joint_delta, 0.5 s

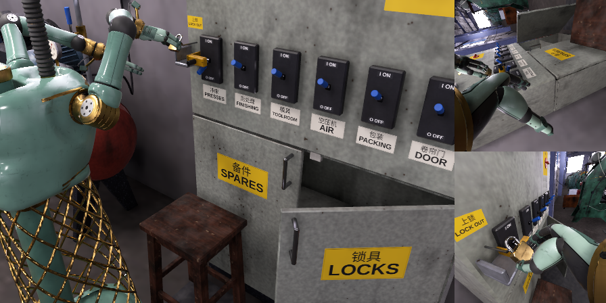R joints 145 -6 62 74 93 99 -14, 471 -52 1161, 77 0 -63, 2 -100 2, 34, tips 13 15 105, 18 62 105, 4 62 105. L joints 162 47 14 119 21 -9 -148, 455 166 1041, 82 0 -57, 0 100 0, 81, tips 13 10 103, 18 -89 104, 3 -90 105. Torso joints 650. Camera -468 -1043 1498, 68 55 -48, 63 -78 -1

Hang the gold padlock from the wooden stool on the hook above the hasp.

R466487485485490485505485t503525493i499483496m500491498 Lt500499500i500500500m500500500
